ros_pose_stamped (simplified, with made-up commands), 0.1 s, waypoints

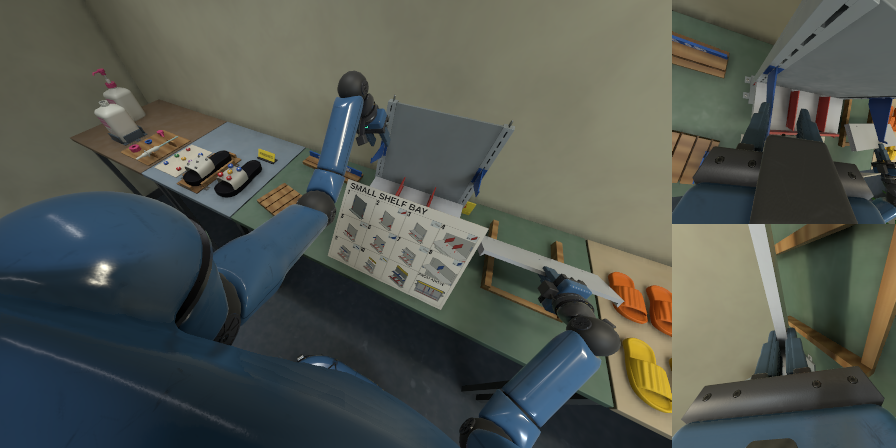R 649 -370 138, 91 7 -42, -42 1 -91, 12. L 768 232 327, 49 -27 -83, -4 -96 29, 42. Base. Camera 97 36 746, 54 29 -79, 48 -88 0
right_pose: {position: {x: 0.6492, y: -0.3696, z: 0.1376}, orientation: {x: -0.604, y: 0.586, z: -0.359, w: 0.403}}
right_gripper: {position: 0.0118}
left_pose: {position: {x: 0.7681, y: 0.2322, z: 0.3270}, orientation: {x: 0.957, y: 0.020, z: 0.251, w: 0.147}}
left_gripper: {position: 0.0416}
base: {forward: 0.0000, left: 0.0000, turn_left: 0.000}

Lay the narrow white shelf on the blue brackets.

right_pose: {position: {x: 0.6599, y: -0.3341, z: 0.2528}, orientation: {x: -0.639, y: 0.507, z: -0.270, w: 0.512}}
right_gripper: {position: 0.0000}
left_pose: {position: {x: 0.7210, y: 0.2244, z: 0.3475}, orientation: {x: 0.924, y: 0.036, z: 0.193, w: 0.328}}
base: {forward: -0.0003, left: -0.0003, turn_left: 0.000}
